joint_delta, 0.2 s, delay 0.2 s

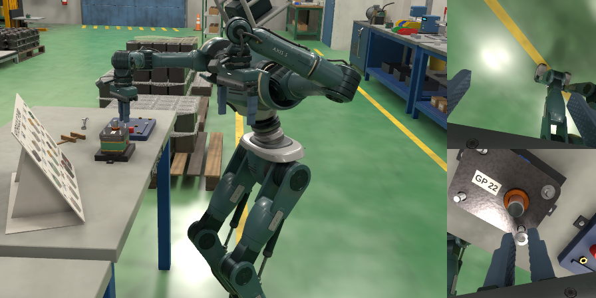R joints 83 49 -77 108 -92 99 44, 439 -205 127, 0 0 -100, 26 -97 0, 16. L joints 150 79 -122 103 106 -115 31, 351 438 294, 0 1 -100, 12 -99 -1, 110. Torso joints 388. Base. Camera 970 1476 623, -46 -82 -33, -88 48 3

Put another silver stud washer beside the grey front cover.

R489501495501489489499499 B500500500
